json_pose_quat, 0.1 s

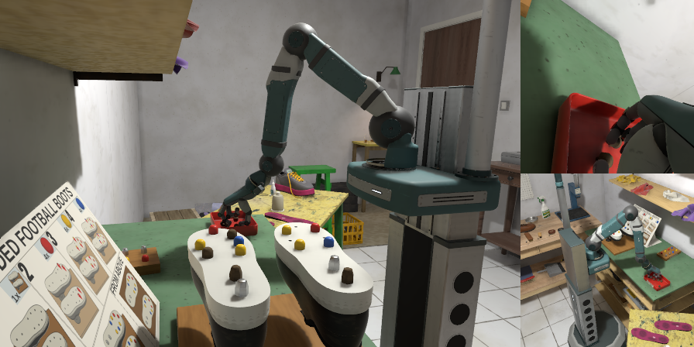R 438 -241 17, 0 0 -100, 83 -56 0, 14, tips 17 27 107, 18 66 108, 7 45 65. Base. Camera 638 882 409, -24 -95 -19, -97 24 1
{"arm": {"position": [0.438, -0.241, 0.017], "rotation": [0.000, 0.884, 0.467, -0.001], "gripper": 0.014, "thumb": [0.017, 0.027, 0.107], "index": [0.018, 0.066, 0.108], "middle": [0.007, 0.045, 0.065]}, "base": [0.000, 0.000, 0.000]}

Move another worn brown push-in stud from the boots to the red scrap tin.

{"arm": {"rotation": [0.001, 0.884, 0.467, -0.001], "gripper": 0.013, "thumb": [0.017, 0.028, 0.107], "index": [0.017, 0.066, 0.108], "middle": [0.007, 0.045, 0.071]}}
